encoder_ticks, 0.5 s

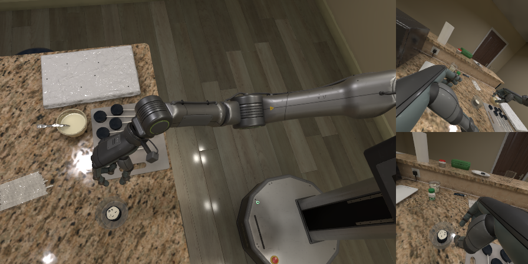R joints 50 22 71 34 -75 21, 869 -243 1077, 9 40 -91, 100 -6 7, 14, tips 18 33 148, 18 78 149, 8 52 89, -12 48 79, -26 47 71. L joints 26 24 116 51 -64 65, 685 160 1165, 20 -91 -36, -98 -21 -2, 114, tips 18 13 147, 25 -124 148, 5 -124 149, -15 -125 145, -33 -123 122. Torso joints 820. Camera 760 -50 1855, -19 -35 -92, -97 21 11
2622,2297,2861,2435,1194,2290,14,18,33,148,18,78,149,8,52,89,-12,48,79,-26,47,71,2346,2323,3364,2630,1318,2790,114,18,13,147,25,-124,148,5,-124,149,-15,-125,145,-33,-123,122,820

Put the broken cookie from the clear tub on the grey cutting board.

2710,2264,2621,2463,1262,2150,14,18,33,148,18,78,149,8,51,88,-12,49,79,-25,47,71,2345,2323,3365,2631,1318,2790,114,18,13,147,25,-124,148,5,-124,149,-15,-125,145,-33,-123,122,820
